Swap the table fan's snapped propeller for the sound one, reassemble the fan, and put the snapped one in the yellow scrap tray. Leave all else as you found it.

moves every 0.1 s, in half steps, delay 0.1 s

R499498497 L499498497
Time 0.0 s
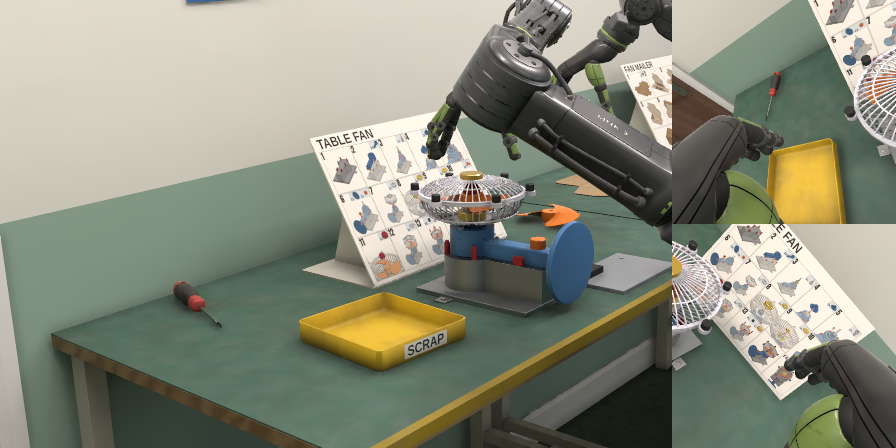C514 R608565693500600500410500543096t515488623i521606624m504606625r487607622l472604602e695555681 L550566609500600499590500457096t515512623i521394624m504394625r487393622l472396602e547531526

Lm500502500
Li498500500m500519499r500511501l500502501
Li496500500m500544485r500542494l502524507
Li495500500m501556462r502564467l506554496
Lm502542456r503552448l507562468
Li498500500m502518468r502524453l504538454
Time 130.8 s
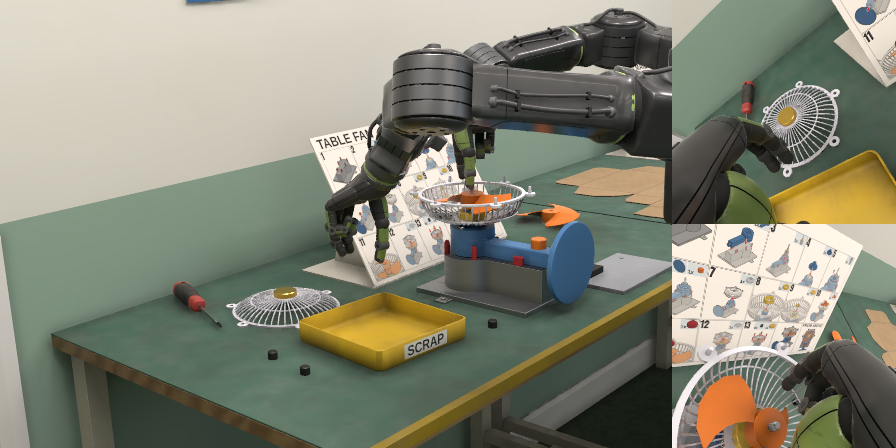C514 R552585660500600500495500600038t515510625i515583625m506544575r490540566l479539560e620531672 L506603613500600500573500432055t515488624i524419625m506419625r490459566l479461559e528531522

R504516498
R505530499t500506500i500495500
R507532500t500504500i500495500
R506522501t500503500i500495500
R504510500t500503500i500495500
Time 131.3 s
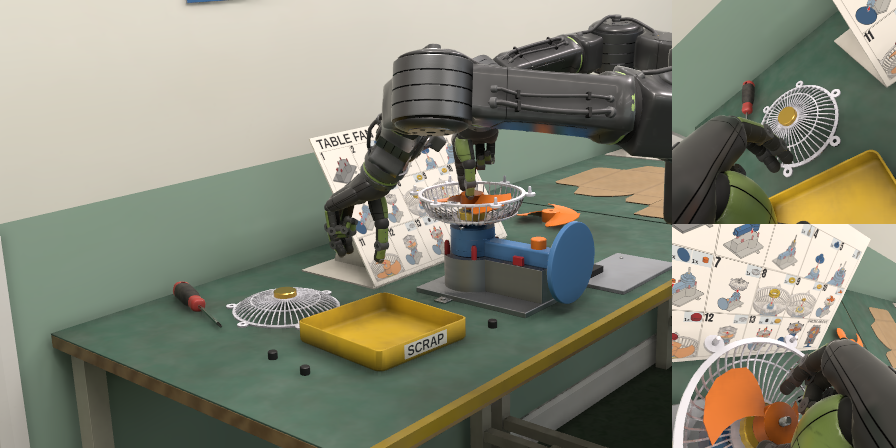C514 R552591659500600500495500600028t515517625i515577625m506544575r490540566l479539560e619534672 L506604612500600500574500432055t515488624i524419625m506419625r490459566l479461559e528531522

Rt500504500i500495500
Rt500505500i500495500
Rt500505500i500495500
Rt500505500i500495500
Rt500505500i500495500
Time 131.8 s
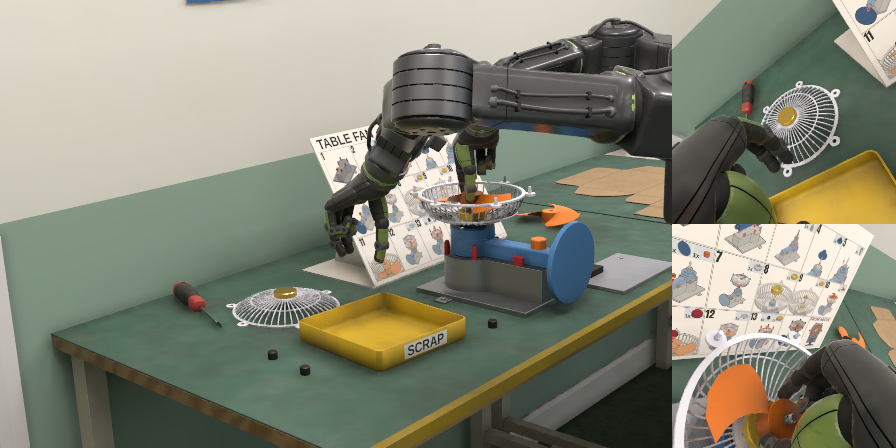C514 R552592659500600500495500600019t515523625i516570626m506544575r490540566l479539560e619535672 L506604612500600500573500432055t515488624i524419625m506419625r490459566l479461559e528531522

Rt500503499i500497499
Rt500507498i500493498m500500498r500500498l500500498
Rt501509498i501491498m500500497r500500497
Rt501510498i501490498m500500497l501500497
Rm500500497r500500497
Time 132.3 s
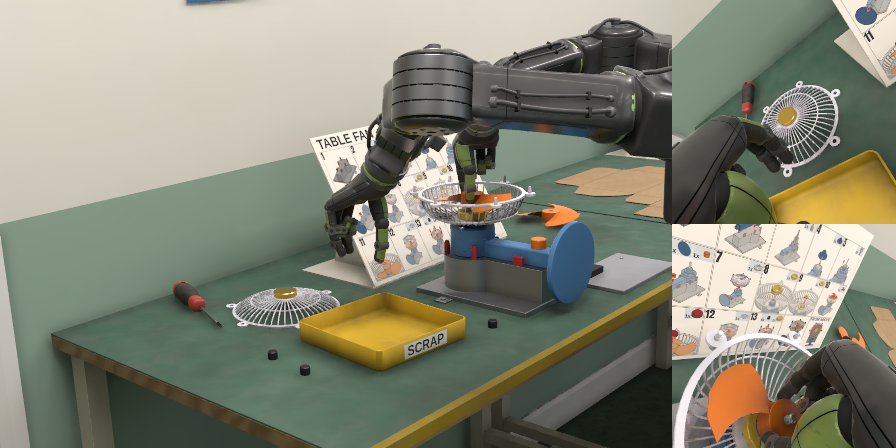C514 R552592659500600500495500600017t515524624i515568625m506544572r490540564l478539558e619535672 L506604612500600500574500432055t515488624i524419625m506419625r490459566l479461559e528531522

Rt501511498i501490498m500500497r500500497l501501498
Rm500500497l501500498
R503496499m500500497r500500497l500500498
R503484499i501489497m500500497l500500498
R502472501m500500497r500501497l500500498
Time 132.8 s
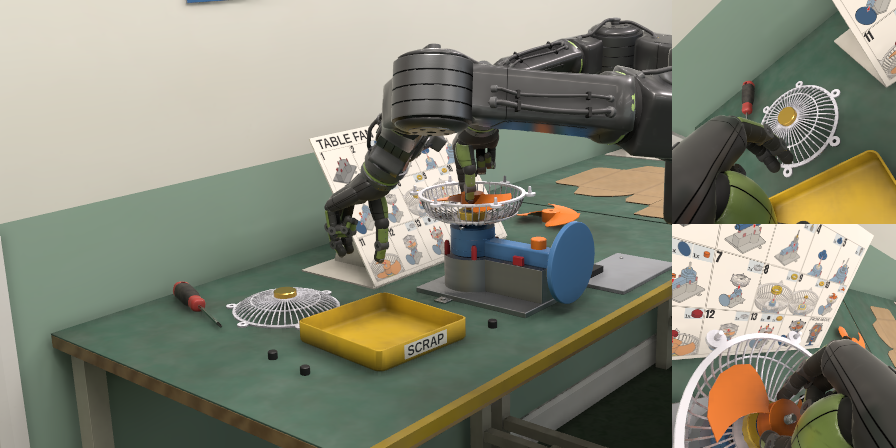C514 R552591659500600500495500600016t515525624i515568626m506544567r490540560l479540554e619534672 L506604612500600500573500432055t515488624i524419625m506419625r490459566l479461559e528531522

R503466502t500512497i501488497m500500497l500501498
R504464500m500500497r500501498l500501498
R503458499e501462491
R504454500t501513497i502488497m500501498r499501499l500501499e503452490
R503452499l500501499e503460490
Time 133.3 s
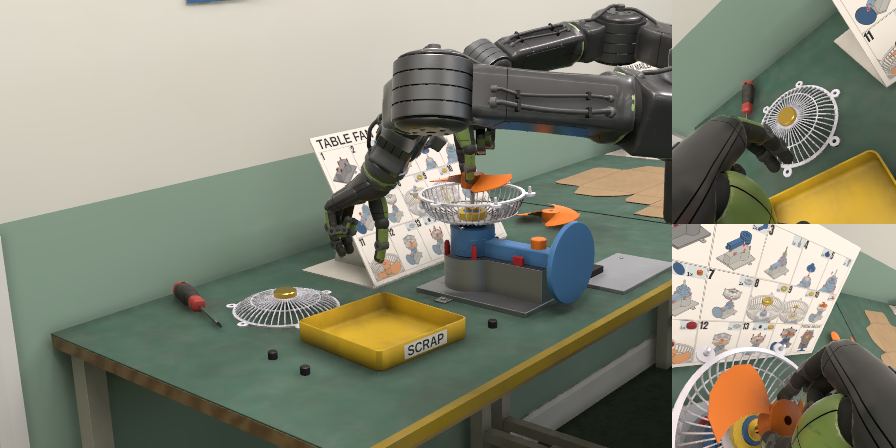C514 R552581659500600500495500600016t515525624i515568625m506544563r490541557l478541552e620526671 L506604612500600500573500432055t515488624i524419625m506419625r490459566l479461559e528531522

R503458499i502487497
R503472499r500501499
Rt501514497
R503498502i501486496r500502499
hold
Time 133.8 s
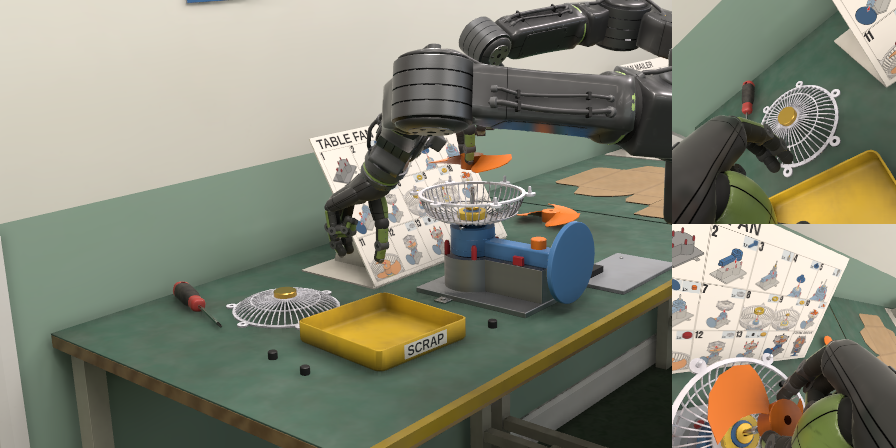C514 R552575659500600500495500600016t515525624i515567626m506545563r490542556l478542551e621523670 L506604612500600500574500432055t515488624i524419625m506419625r490459566l479461559e528531522

Rt502515497
Rt502515496
R504498500i503485496
Rt501516496
R504498500
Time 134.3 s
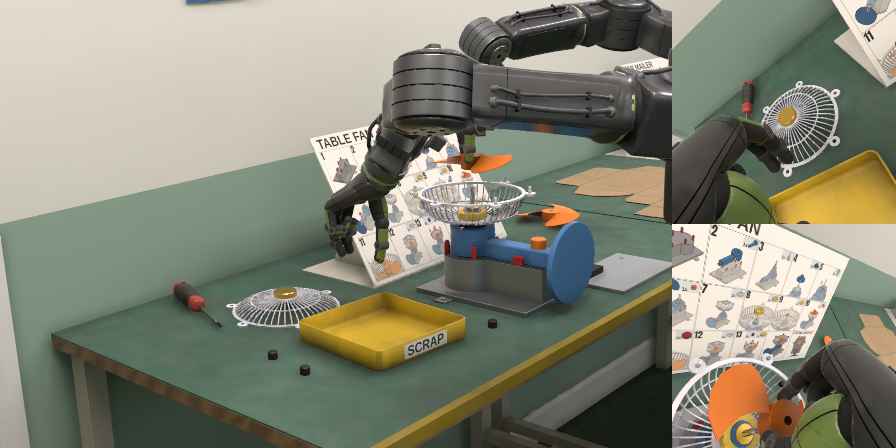C514 R552575659500600500495500600016t515525624i516567625m506545563r490543556l478542551e621523671 L506604612500600500573500432055t515488624i524419625m506419625r490459566l479461559e528531522

hold
hold
R521496520500490500500
R538496542500476500500
R557494568500460500500
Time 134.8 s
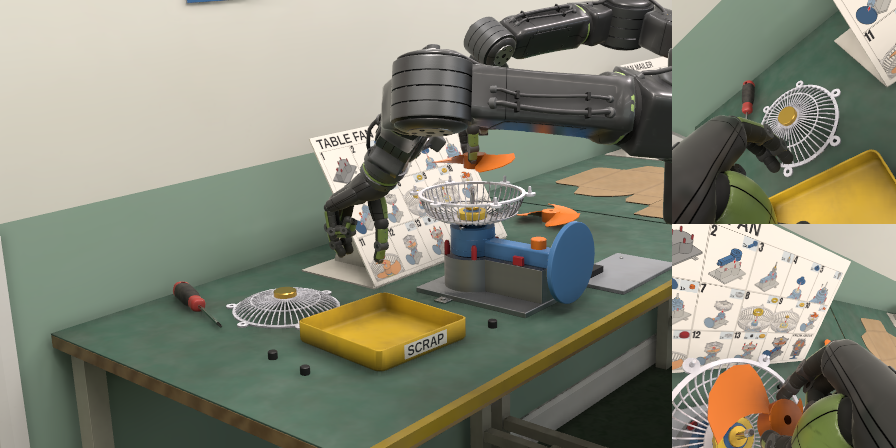C514 R556575664500600500486500599016t515525624i516567626m506545563r490543556l478542551e627522676 L506604612500600500574500432055t515488624i524419625m506419625r490459566l479461559e528531522

R574494587499450502500e621498583
R582494596497444501500e642504579
R583496595498442499500e648516564
R581502594500440500500e649528548
R579516590500440500500e646540533
